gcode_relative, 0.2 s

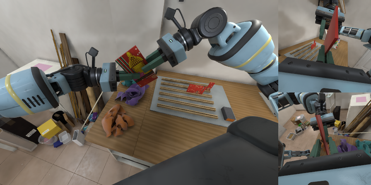R 475 -154 313, 16 82 -55, 98 -20 -1, 26. L 481 -124 278, -20 -98 -4, -98 20 0, 3. Base. Camera 188 -27 512, 64 -23 -73, -34 -94 0

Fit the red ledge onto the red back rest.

T1 G91 G1 X-3.8 Y-22.2 Z13.7
T2 G91 G1 X0.0 Y0.0 Z0.0 A0.0 B0.0 C0.0 S0.2
